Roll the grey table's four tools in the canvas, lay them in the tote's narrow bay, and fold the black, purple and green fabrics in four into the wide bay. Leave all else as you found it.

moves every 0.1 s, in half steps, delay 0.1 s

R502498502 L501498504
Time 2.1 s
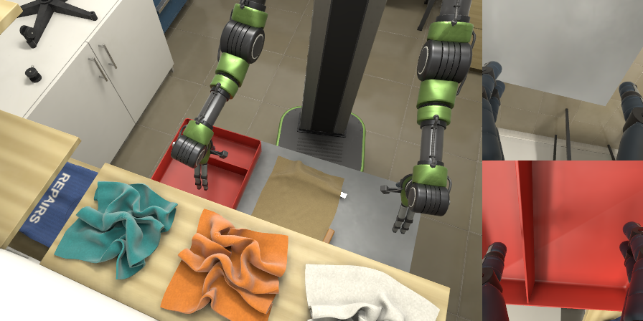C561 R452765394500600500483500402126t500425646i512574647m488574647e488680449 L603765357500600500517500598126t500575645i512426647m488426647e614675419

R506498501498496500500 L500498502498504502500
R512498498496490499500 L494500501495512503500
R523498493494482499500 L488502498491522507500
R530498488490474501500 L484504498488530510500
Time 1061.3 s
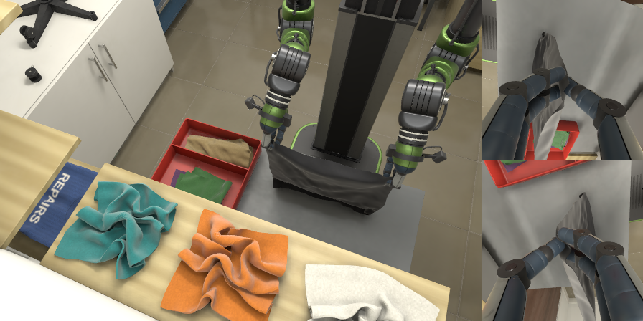C561 R506710381495599487550513586000t500494646i512503648m488504648e528698479 L581713354496599488480488403000t500505647i512495648m488495648e630698442

R490530472493500503500 L488530470493500503500
R490530472493500503500 L490530470493500503500
R490530472493500503500 L490532472492500503500
R490530472493500503500 L490530472492500503500
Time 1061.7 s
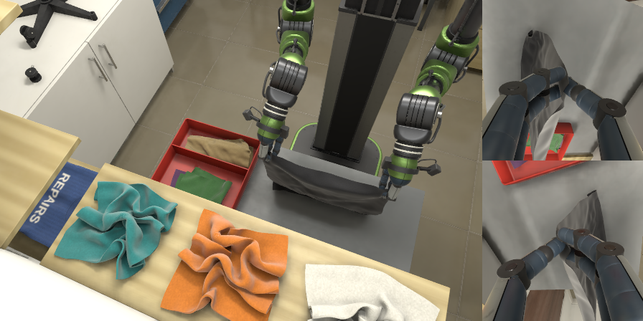C561 R504716376494598484550517585000t500494646i512503648m488504648e528698478 L579718348494599485480484403000t500505647i512495648m488495648e630698441

R490530472493500503500 L490532472493500503500
R490530474492500501500 L490530472493500503500
R490532472492500501500 L490532472493500503500
R490532472493500503500 L490532472493500503500
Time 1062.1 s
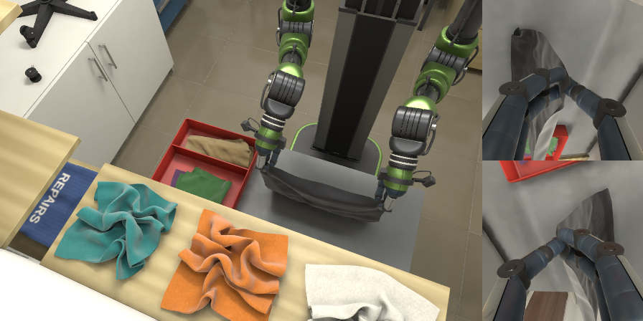C561 R502722370492598480550521584000t500494646i512503648m488504648e527698477 L577724342493598481480480404000t500505647i512495648m488495648e629698440

R490530472493500503500 L490532472493500503500
R490530472493500503500 L490530472493500503500
R490530474494500501500 L490530470494500501500
R490532474494500501500 L490530470494500501500
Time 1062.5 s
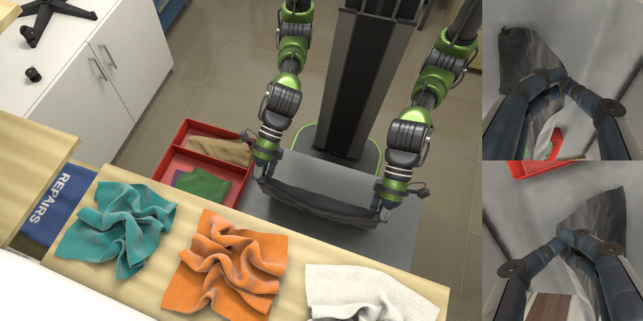C561 R500728365491597477549525583000t500494646i512503648m488504648e527698476 L575730337491597477481476405000t500505647i512495648m488495648e628698438

R490532474493500503500 L490532472494500501500
R490532472493500503500 L490532472493500503500
R490530472 L490532472493500503500
R490532474496500501500 L490532472493500503500
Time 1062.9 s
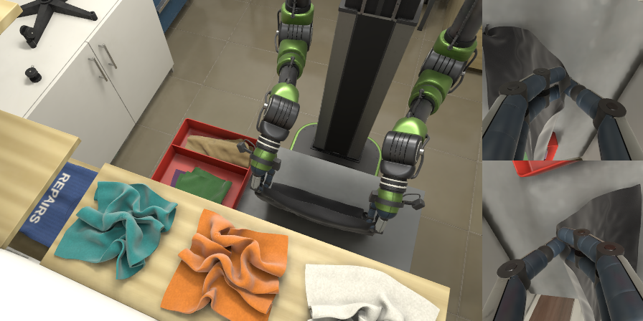C561 R498734360490596474549528583000t500494646i512503648m488504648e527698474 L573736331490596474481473406000t500505646i512495648m488495648e627698436

R490532474496500501500 L490532474
R490532474494500501500 L490532474496500501500
R490530474494500501500 L490532472494500501500
R490532474494500501500 L490532472
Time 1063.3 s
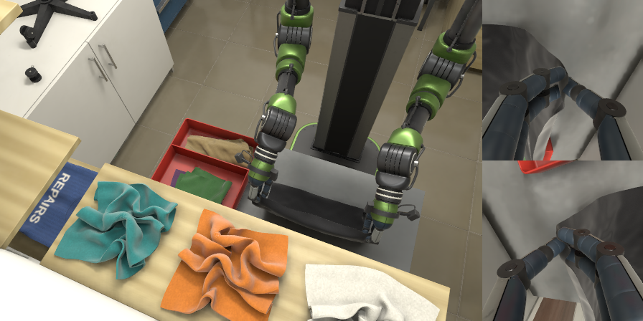C561 R496740354489595471549530582000t500494646i512504648m488504648e526698470 L570742326489595471481470407000t500504646i512495648m488495648e625698433

R492530475 L490530474495500503500
R493526479496500501500 L491524478496500501500
R496518485 L494518483496500501500
R497510493498500502500 L497510492
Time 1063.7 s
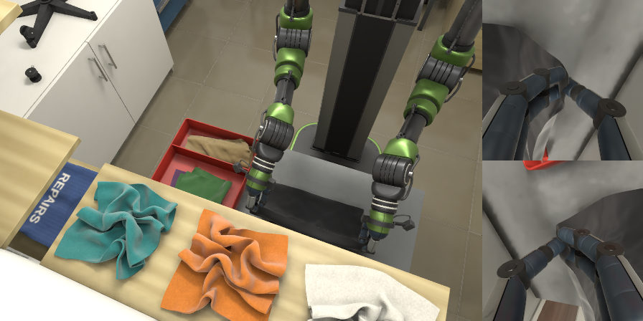C561 R494745350488594469549533581000t500494646i512504648m488504648e525697467 L568747321488594469481467407000t500504646i512495648m488495648e623697429

hold
hold
R502498502
hold
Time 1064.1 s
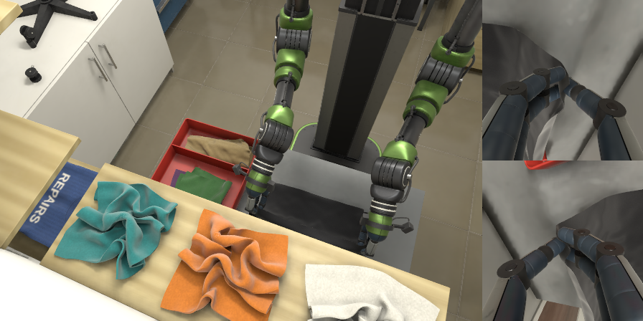C561 R494746349488594468548533581000t500494646i512504648m488504648e525697466 L568748320488594468481466408000t500504646i512495648m488495648e623697429

hold
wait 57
R500492500 L500494500
R498486498 L500486500
R499476496 L499476496
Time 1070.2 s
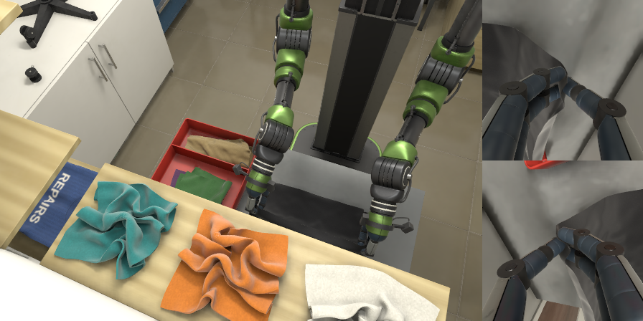C561 R494746349488594468548533581000t500494646i512504648m488504648e525697466 L568748320488594468481466408000t500504646i512495648m488495648e623697429

R499470496 L499470496
R499468494 L499468494
R499466496 L499468496
R499466496 L499466496
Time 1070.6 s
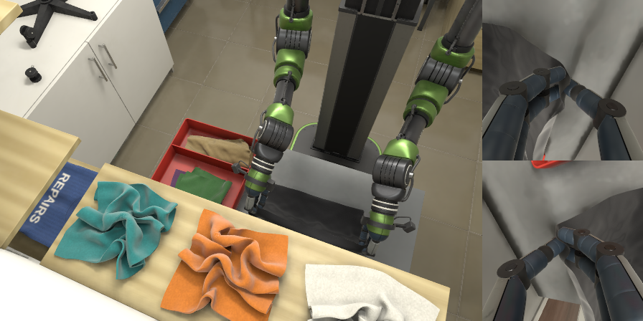C561 R493741348488594468548533581000t500494646i512504648m488504648e525697465 L568744319488594468481466408000t500504646i512495648m488495648e622697428

R498466498 L498466498
R500466500 L500466500
R500466502 L502468502
R501464504 L501466504
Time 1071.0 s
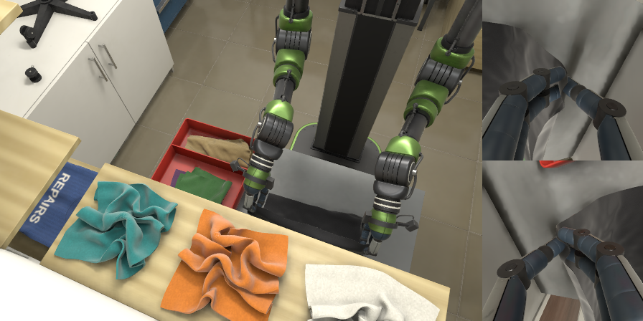C561 R493736347488594468548533581000t500494646i512504648m488504648e525696464 L567738318488594468481466408000t500504646i512495648m488495648e622697427

R501464506 L501466504
R503464507 L501466506
R503466507 L503466507
R503466505 L503466507
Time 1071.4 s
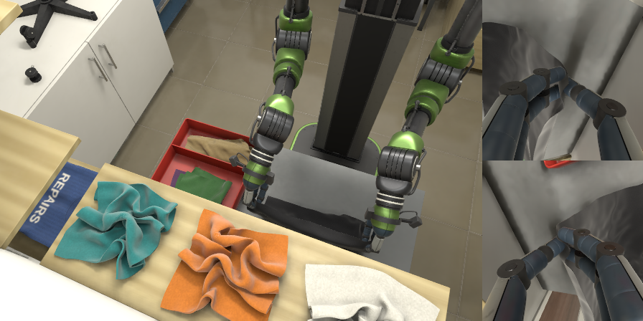C561 R493729348488594468548533581000t500494646i512504648m488504648e524696464 L568732319488594468481466408000t500504646i512495648m488495648e622697427

R501468504 L503468507
R501472504 L501472504
R501478504 L501478504
hold
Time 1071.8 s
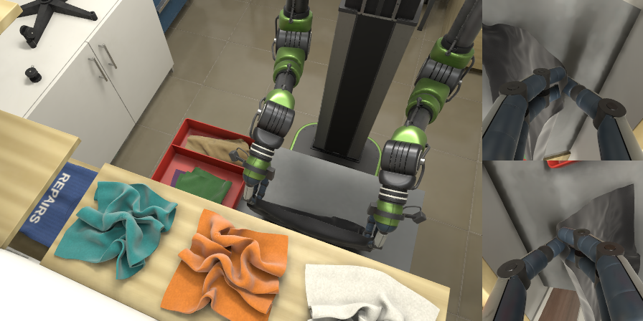C561 R493724348488594468548533581000t500494646i512504648m488504648e524696463 L568727319488594468481466408000t500504646i512495648m488495648e621697427

hold
hold
hold
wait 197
R501488504502500500500 L502488502502500500500
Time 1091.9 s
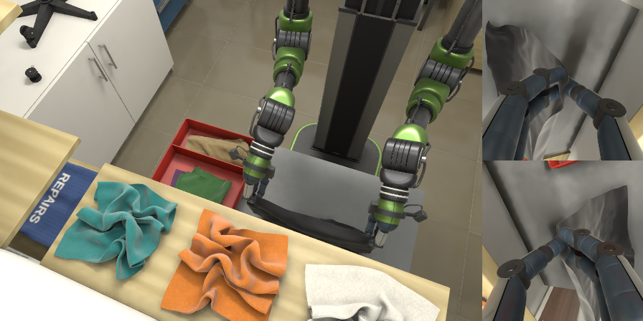C561 R493723348488594468548533581000t500494646i512504648m488504648e524696463 L568725319488594468481466408000t500504646i512495648m488495648e621697427

R501476506 L501478504504500499500
R503462507504500499500 L503462507506500499500
R503456508507500497500 L503454508507500497500
R504450511509500495500 L504450511508500497500
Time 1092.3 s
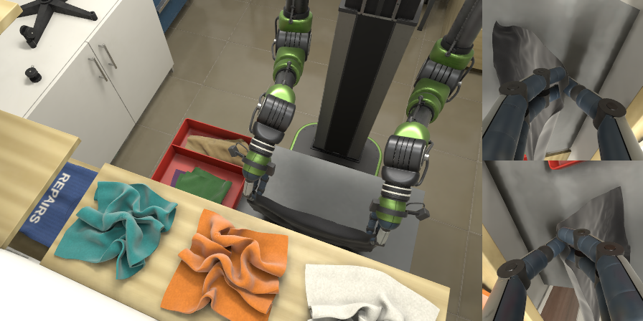C561 R494718349488595470548532582000t500494646i512503648m488504648e524696462 L568721320488595470481469407000t500504646i512495648m488495648e621696425

R506450515511500496500 L504450515508500497500
R507450519508500497500 L507452521508500497500
R509454524508500497500 L508454525508500497500
R512458530508500497500 L510456530508500497500
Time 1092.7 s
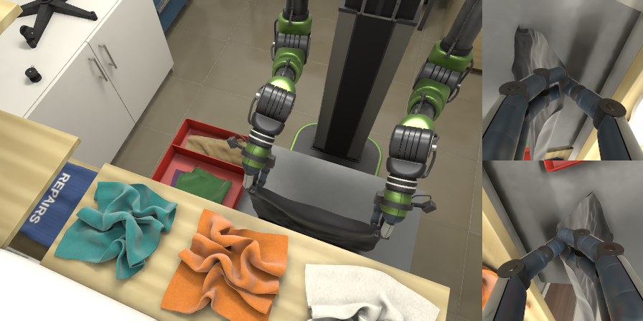C561 R495710351490596475549526583000t500494646i512503648m488504648e524695458 L569713323490596475481474406000t500505646i512495648m488495648e619696423

R513462534508500497500 L511460534508500497500
R513464536508500497500 L513464536507500497500
R513466538507500497500 L515468539507500497500
R515468539507500497500 L515470539507500497500
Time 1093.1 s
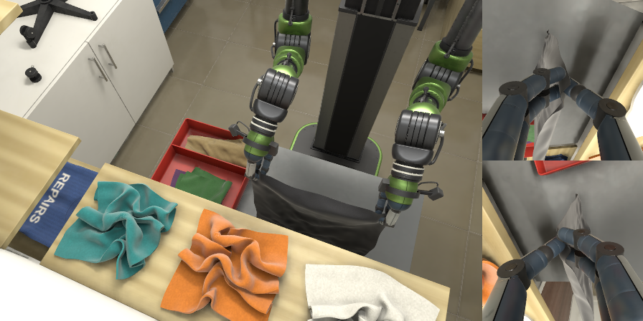C561 R497703357492598480549521584000t500494646i512503648m488504648e524695458 L571706328492598479480478404000t500505647i512495648m488495648e619695422

R516470541507500497500 L514470541508500497500
R516472543508500497500 L516472543508500497500
R516474543508500497500 L516474543508500497500
R516480545508500497500 L518480545507500497500
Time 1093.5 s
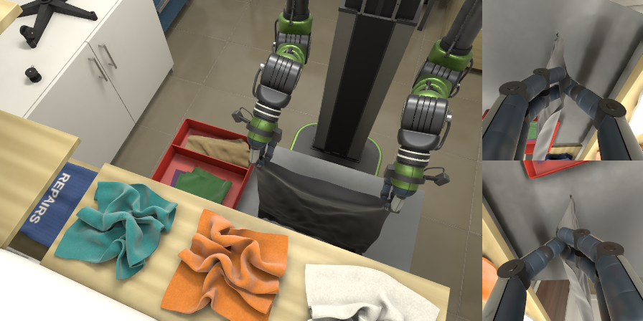C561 R500698364494598484550517585000t500494646i512503648m488504648e524695458 L574701335494598484480483404000t500505647i512495648m488495648e619696424

R517484547 L517482547507500497500
R517488549507500497500 L517488549507500497500
R519490549507500497500 L517490549507500497500
R519492549507500497500 L517494549507500497500
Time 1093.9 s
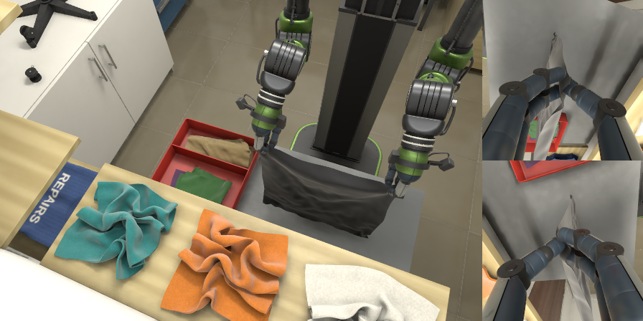C561 R503696372495599488550513586000t500494646i512503648m488504648e525696461 L577699343495599488480487403000t500505647i512495648m488495648e620696426

R519494549506500499500 L519494547506500499500
R517494547506500499500 L519494547506500499500
R517496547506500499500 L519494549506500499500
R517496549507500497500 L517496549507500497500
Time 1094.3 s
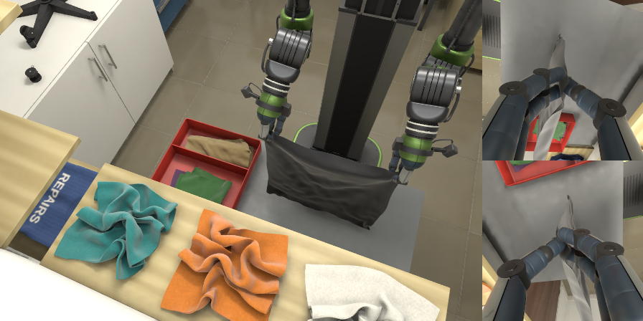C561 R506695381496600491550509586000t500494646i512503648m488504648e526697465 L580698352496600491479490403000t500505647i512495648m488495648e623697430

R517496549507500497500 L517496547507500497500
R514496541 L514496541
R512496530504500499500 L512496530504500499500
R508496517 L507498519
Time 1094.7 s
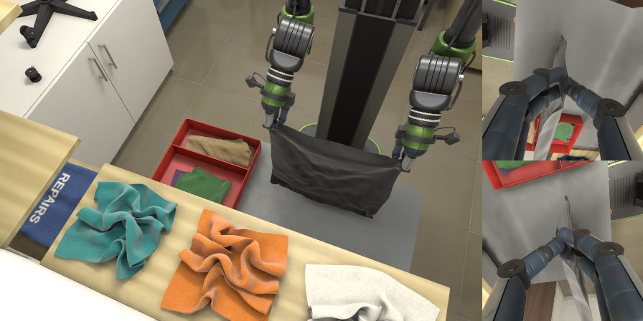C561 R509694388498600494550506586000t500494646i512503648m488504648e527698470 L583697359498600494479494402000t500505647i512495648m488495648e625698434

L503500508
hold
hold
hold
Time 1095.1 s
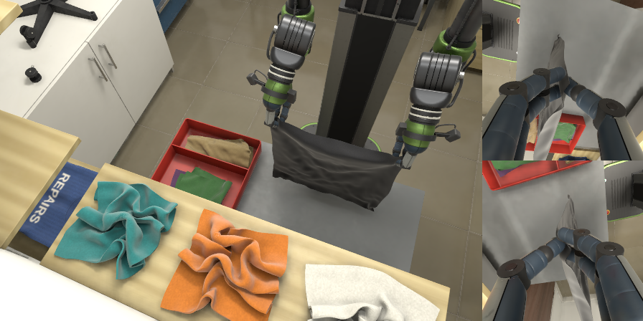C561 R509694390498600495550505586000t500494646i512503648m488504648e527698470 L584697361498600495479495402000t500505647i512495648m488495648e626698435

hold
hold
L501498504
R501498504 L501496504
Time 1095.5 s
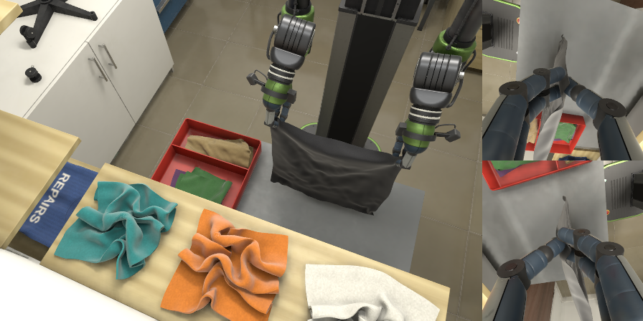C561 R509694390498600495550505586000t500494646i512503648m488504648e527698470 L584697361498600495479495402000t500505647i512495648m488495648e626698435

hold
hold
hold
hold
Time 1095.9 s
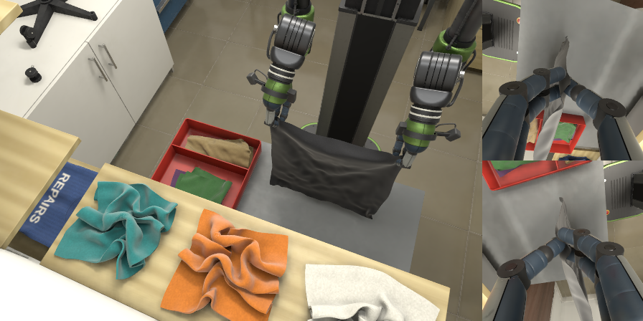C561 R509694390498600495550505586000t500494646i512503648m488504648e527698471 L584697361498600495479495402000t500505647i512495648m488495648e626698435

hold
hold
B496500500
B485501500
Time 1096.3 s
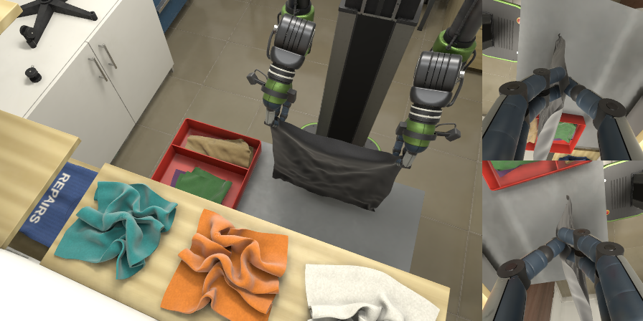C561 R509694390498600495550505586000t500494646i512503648m488504648e527698471 L584697361498600495479495402000t500505647i512495648m488495648e626698435

B469501500
B455501500
B447502500
B446502499
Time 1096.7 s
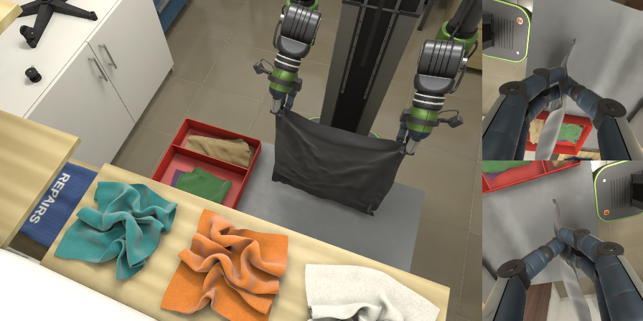C561 R515694402498600496550504586000t500494646i512503648m488504648e531698482 L589697374498600496479495402000t500505647i512495648m488495648e631698446

B451502499
B463501500
B479501500
hold
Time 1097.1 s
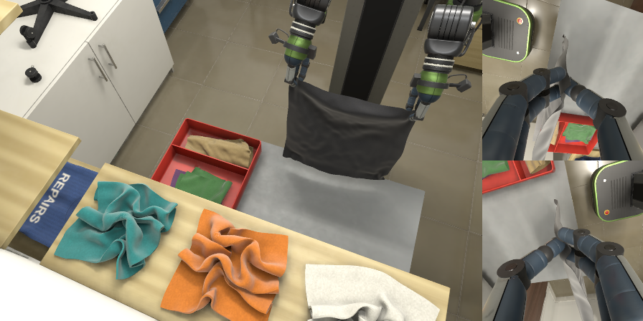C561 R524693423498600494550506586000t500494646i512503648m488504648e539698500 L598696394498600494479494402000t500505647i512495648m488495648e638698465

hold
hold
hold
hold
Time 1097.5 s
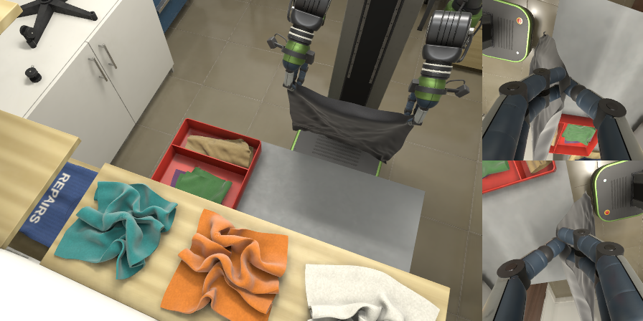C561 R522694419498600496550504586000t500494646i512503648m488504648e540698501 L596697391498600496479495402000t500505647i512495648m488495648e639698466

hold
hold
hold
hold
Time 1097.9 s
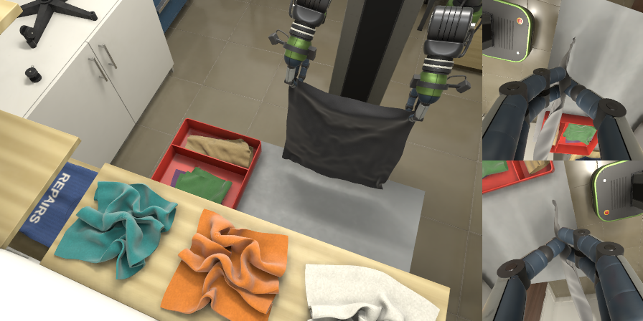C561 R523693422498600495550505586000t500494646i512503648m488504648e540698502 L597696393498600495479495402000t500505647i512495648m488495648e639698466

hold
hold
hold
hold
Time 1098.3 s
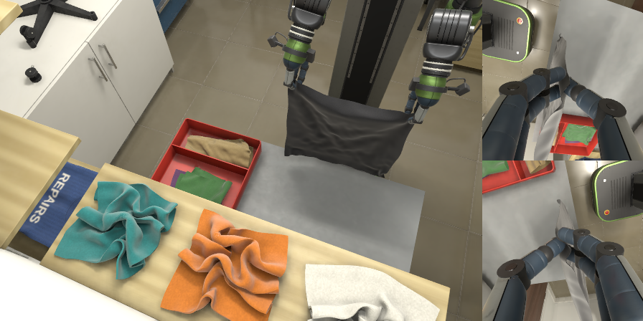C561 R522694421498600495550505586000t500494646i512503648m488504648e540698502 L597697392498600495479495402000t500505647i512495648m488495648e639698466

hold
hold
hold
R500500500
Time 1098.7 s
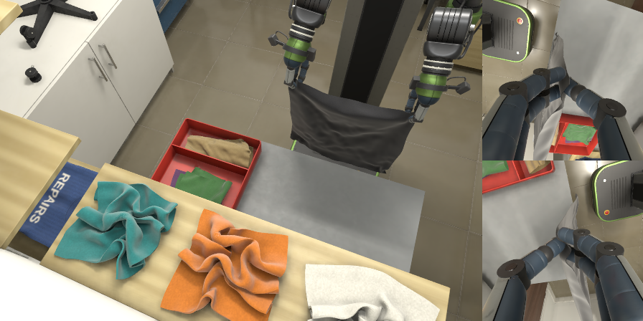C561 R523694421498600495550505586000t500494646i512503648m488504648e540698502 L597697392498600495479495402000t500505647i512495648m488495648e639698466

hold
hold
hold
hold
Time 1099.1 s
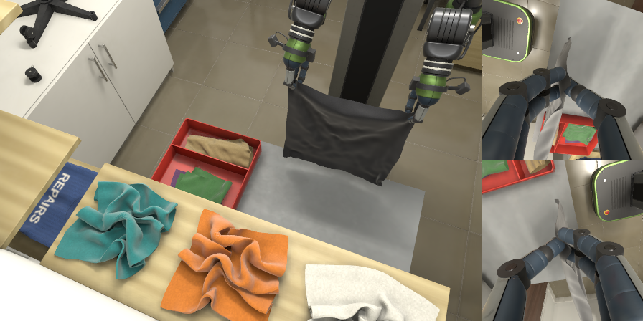C561 R523694421498600495550505586000t500494646i512503648m488504648e540698502 L597697392498600495479495402000t500505647i512495648m488495648e639698466

hold
hold
hold
hold
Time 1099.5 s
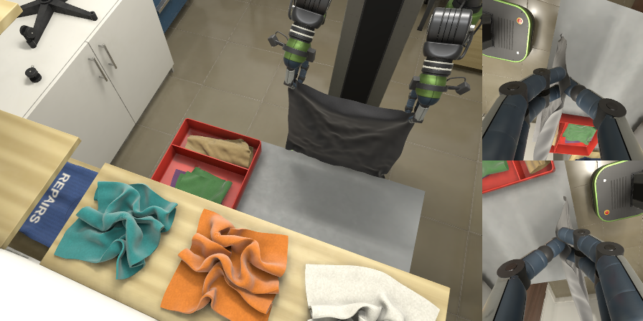C561 R523694421498600495550505586000t500494646i512503648m488504648e540698502 L597697392498600495479495402000t500505647i512495648m488495648e639698466

hold
hold
hold
hold
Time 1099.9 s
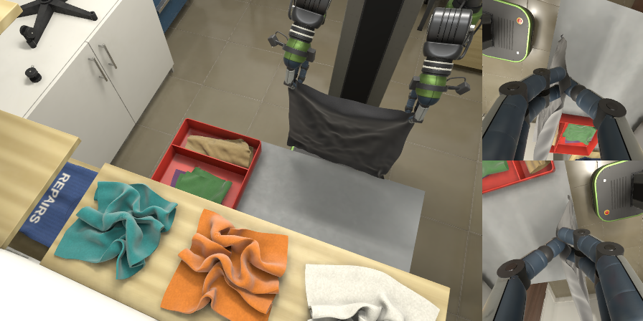C561 R523694421498600495550505586000t500494646i512503648m488504648e540698502 L597697392498600495479495402000t500505647i512495648m488495648e639698466

hold
hold
hold
hold
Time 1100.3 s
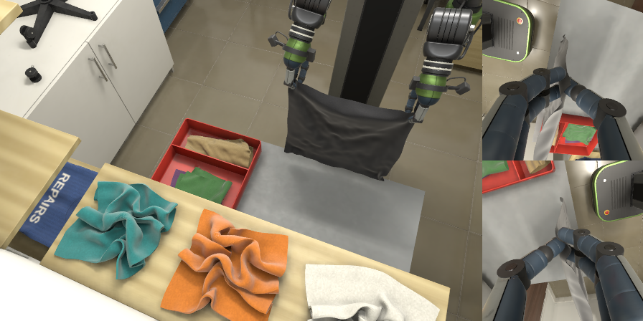C561 R523694421498600495550505586000t500494646i512503648m488504648e540698502 L597697392498600495479495402000t500505647i512495648m488495648e639698466

hold
hold
hold
hold
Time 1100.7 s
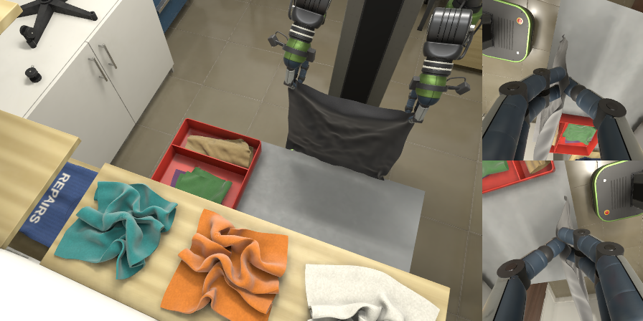C561 R523694421498600495550505586000t500494646i512503648m488504648e540698502 L597697392498600495479495402000t500505647i512495648m488495648e639698466

hold
hold
hold
hold
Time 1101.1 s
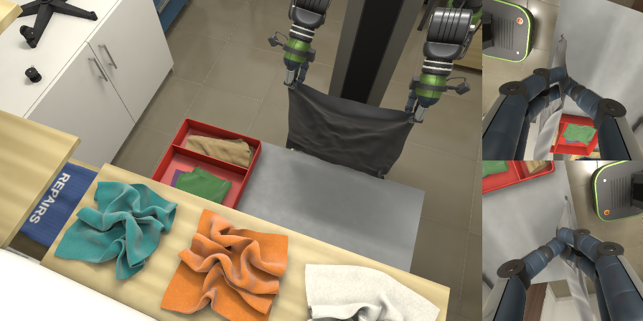C561 R523694421498600495550505586000t500494646i512503648m488504648e540698502 L597697392498600495479495402000t500505647i512495648m488495648e639698466

hold
hold
hold
hold
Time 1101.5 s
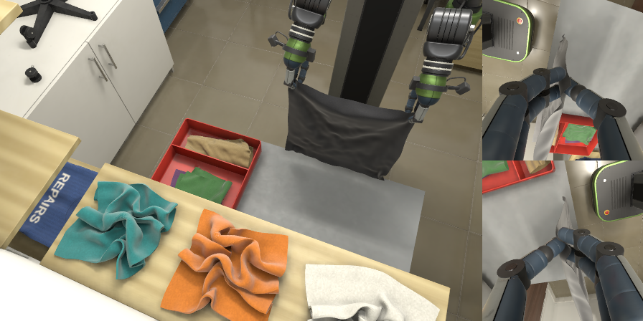C561 R523694421498600495550505586000t500494646i512503648m488504648e540698502 L597697392498600495479495402000t500505647i512495648m488495648e639698466

hold
hold
hold
hold
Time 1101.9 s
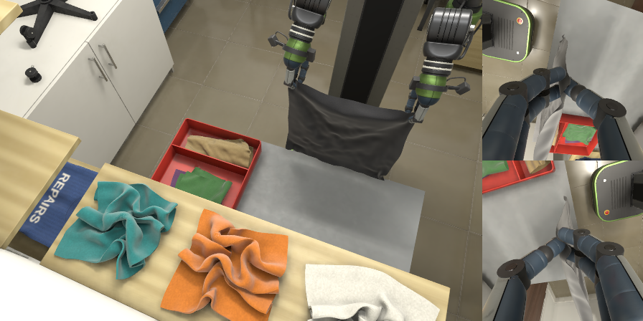C561 R523694421498600495550505586000t500494646i512503648m488504648e540698502 L597697392498600495479495402000t500505647i512495648m488495648e639698466

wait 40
R503500508 L503500508
R504500515502500498500 L504500515502500498500
R507500523504500499500 L507502523504500499500
R508500529507500497500 L508502529507500497500
R507502533508500497500 L507502533508500497500
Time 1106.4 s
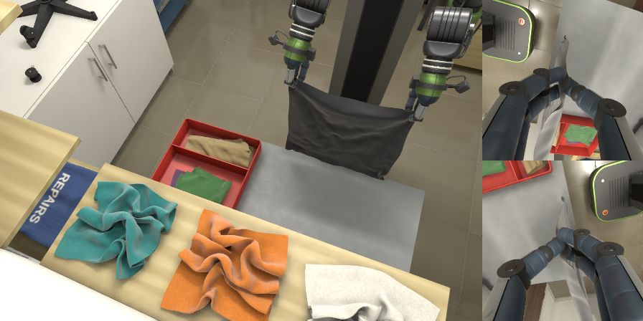C561 R523694423499600497550504586000t500494646i512503648m488504648e540698503 L598697394499600496479496402000t500505647i512495648m488495648e640698467

R509502534508500497500 L507502533508500497500
R509504534508500497500 L509504534508500497500
R509508532508500497500 L509508532508500497500
R508512529508500497500 L510514530508500497500
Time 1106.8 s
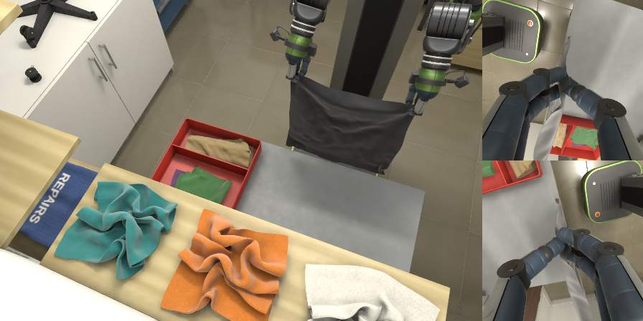C561 R525695429501600501550499586000t500494646i512503648m488504648e540698505 L599698400500600501479501402000t500505647i512495648m488495648e641698469

R508518527508500497500 L508518527508500497500
R508522525508500497500 L508522525508500497500
R509524524507500497500 L509524524507500497500
R508526517507500497500 L507526519507500497500
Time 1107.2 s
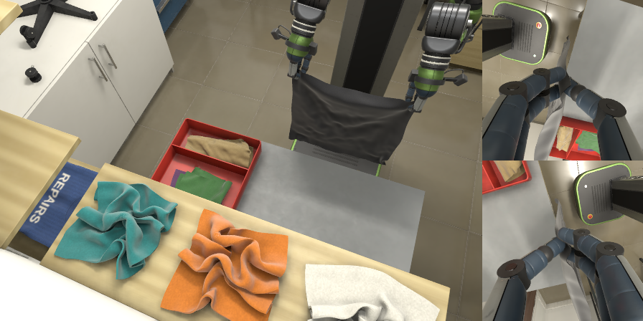C561 R526698433502600506550493586000t500494646i512503648m488504648e541698509 L601701404502600506479507402000t500505647i512495648m488495648e643698472

R506528513 L506528515
R503532508 L505530509
R501532506 L501532504
R501534504 L502532502
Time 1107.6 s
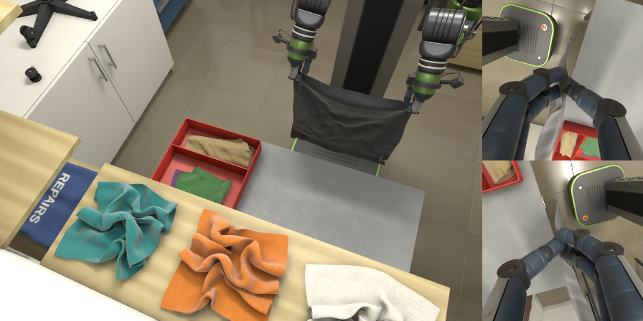C561 R527703436504599509550490586000t500494646i512503648m488504648e541698513 L602706407504600509479510403000t500505647i512495648m488495648e645698475

R500532500 L500534500
R499530496 L499530496
R496528489 L497528492
R494524483498500502500 L494524485
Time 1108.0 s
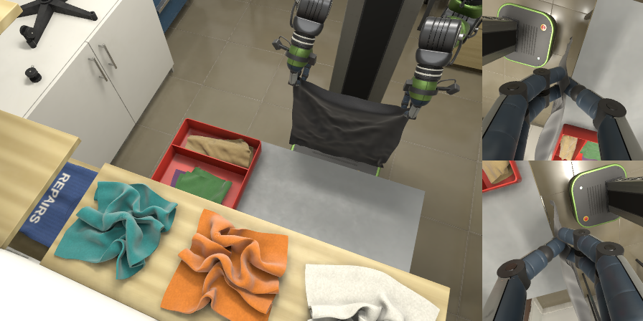C561 R527709436504599510550490586000t500494646i512503648m488504648e542698517 L602712407504600509479510403000t500505647i512495648m488495648e648698478

R493520481 L493522481498500502500
R492514483 L493516481
R494510487498500500500 L496510487
L499504494
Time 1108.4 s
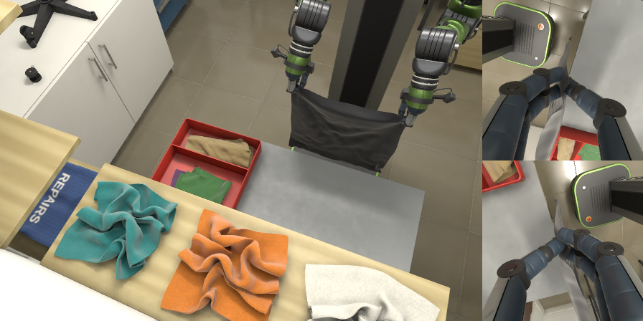C561 R526713432503600509550491586000t500494646i512503648m488504648e542698517 L600716403503600509479509403000t500505647i512495648m488495648e647698478

R500502498
R502500502
hold
hold
